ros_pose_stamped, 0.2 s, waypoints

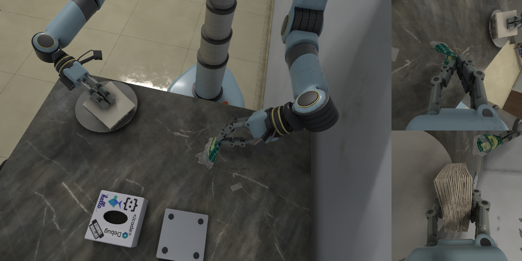R 533 -262 808, 38 82 -44, 19 39 90, 34. L 586 104 868, 11 -67 -73, -56 -65 52, 2. Camera 833 59 1400, -43 -5 -90, -22 97 5
right_pose: {position: {x: 0.5329, y: -0.2619, z: 0.8084}, orientation: {x: 0.185, y: 0.827, z: 0.518, w: 0.112}}
right_gripper: {position: 0.0342}
left_pose: {position: {x: 0.5855, y: 0.1043, z: 0.8676}, orientation: {x: 0.896, y: -0.253, z: 0.153, w: 0.332}}
left_gripper: {position: 0.0023}

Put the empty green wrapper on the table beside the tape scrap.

right_pose: {position: {x: 0.5323, y: -0.2619, z: 0.8079}, orientation: {x: 0.186, y: 0.828, z: 0.518, w: 0.112}}
right_gripper: {position: 0.0286}
left_pose: {position: {x: 0.5956, y: 0.1280, z: 0.8745}, orientation: {x: 0.910, y: -0.266, z: 0.184, w: 0.261}}
left_gripper: {position: 0.0000}
